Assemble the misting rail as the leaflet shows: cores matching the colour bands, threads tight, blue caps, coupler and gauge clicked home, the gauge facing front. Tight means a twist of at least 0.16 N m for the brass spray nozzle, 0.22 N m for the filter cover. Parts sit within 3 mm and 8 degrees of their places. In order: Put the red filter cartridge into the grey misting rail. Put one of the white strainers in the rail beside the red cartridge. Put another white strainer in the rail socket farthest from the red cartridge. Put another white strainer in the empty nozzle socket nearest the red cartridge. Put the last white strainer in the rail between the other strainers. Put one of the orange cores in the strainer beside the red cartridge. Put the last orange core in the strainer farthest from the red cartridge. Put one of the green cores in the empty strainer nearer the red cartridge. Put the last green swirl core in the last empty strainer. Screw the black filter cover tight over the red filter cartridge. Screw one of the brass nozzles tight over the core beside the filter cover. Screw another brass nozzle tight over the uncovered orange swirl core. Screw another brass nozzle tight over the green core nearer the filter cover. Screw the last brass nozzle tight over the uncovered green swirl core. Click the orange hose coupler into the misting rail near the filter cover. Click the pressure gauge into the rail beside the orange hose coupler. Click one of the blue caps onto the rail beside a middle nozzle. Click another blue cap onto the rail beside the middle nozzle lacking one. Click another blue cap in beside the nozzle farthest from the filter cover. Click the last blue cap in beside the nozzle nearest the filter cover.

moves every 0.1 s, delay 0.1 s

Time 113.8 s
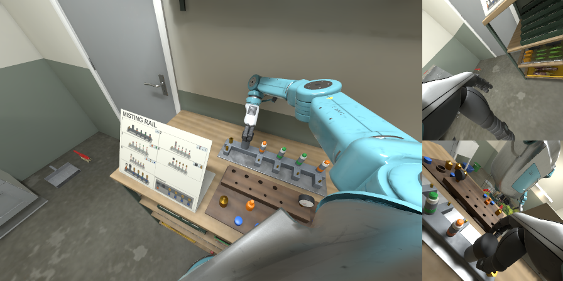C545 R542612376498600500475500403061t516509624i524584626m506584626e564547337 L399669205500600500550500413096t515512623i521394624m504394625e435573136 E470546

R501500500500484498500
hold
hold
Rt500502500i500498500m500497500
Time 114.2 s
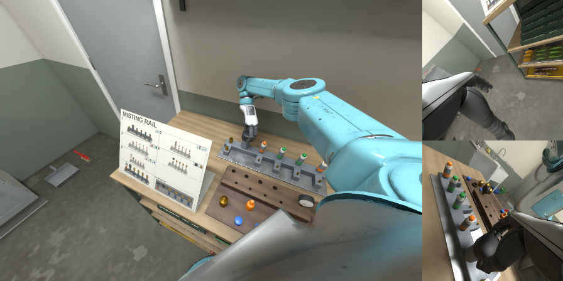C545 R542612376499600500509500400061t516509624i524584626m506584626e559546338 L399669205500600500550500413096t515512623i521394624m504394625e435573136 E470546

Rt500505500i500495500m500495500
R500500500500501500500m500495500
Rt499505500i500495500m500494500
R501500500500501500500t499504500i500495500m500494500
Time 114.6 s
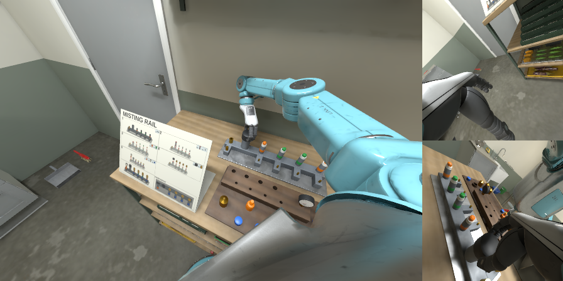C545 R542612376500600500509500400053t516512624i524580626m506580626e559546338 L399669205500600500550500413096t515512623i521394624m504394625e435573136 E470546

R501500500500503500500t500504500i500495500m500494500
R500500500500511500500t500501500i500499500m501499499
R500500501500521500500t501510499i499496499m500495498e507499499
R500500501500537500500t502521496i499491498m500490496
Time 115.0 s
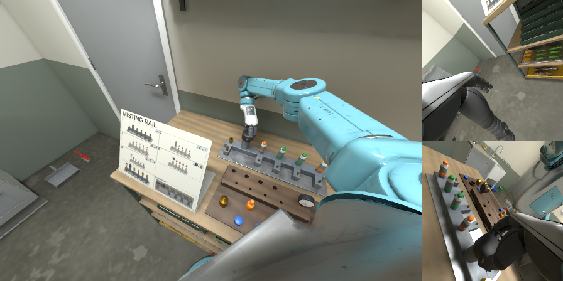C545 R542612376500600500502500400049t515513625i524577626m506577626e559547338 L399669205500600500550500413096t515512623i521394624m504394625e435573136 E470546

R501500501501551500500t503527494i498487497m499486496
R501500500500557500500e555495485
R501500500500559500500t502526494i498485498m500485496
R500500500500559501500
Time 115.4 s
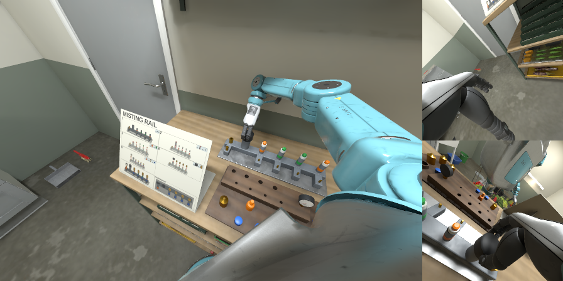C545 R542612376501600500441501420046t515516624i524577625m506577625e574546334 L399669205500600500550500413096t515512623i521394624m504394625e435573136 E470546

R501500500501559501500e557489469
R501500500500558501500
R501500500500556501500
R501500500501548500500
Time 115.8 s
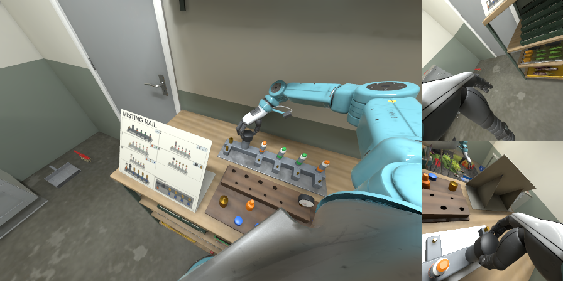C545 R542613376501600500402501481046t515516624i524576626m507577625e597542323 L399669205500600500550500413096t515512623i521394624m504394625e435573136 E470546

R501500499501540500500
R501500499500535501500
R501500499500533501500
R500500499500533500500
